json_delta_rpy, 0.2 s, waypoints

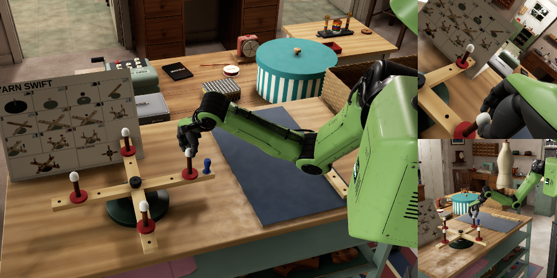R 513 -367 161, 0 0 -100, 66 -75 0, 16, tips 15 31 124, 24 63 125, 6 61 125, -10 43 56. Base. Camera 260 586 947, 16 -78 -60, -98 -21 1

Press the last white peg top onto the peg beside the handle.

{"arm": {"position": {"x": -0.1, "y": -0.2, "z": -0.1}, "rotation": {"roll": 0.1, "pitch": 0.0, "yaw": 0.1}, "grip": 0.21, "thumb": {"thumb_x": 0.0, "thumb_y": -2.0, "thumb_z": 0.0}, "index": {"index_x": -0.2, "index_y": 1.3, "index_z": 0.1}, "middle": {"middle_x": 0.0, "middle_y": 2.0, "middle_z": 0.0}, "ring": {"ring_x": 0.0, "ring_y": 0.1, "ring_z": 0.0}}}
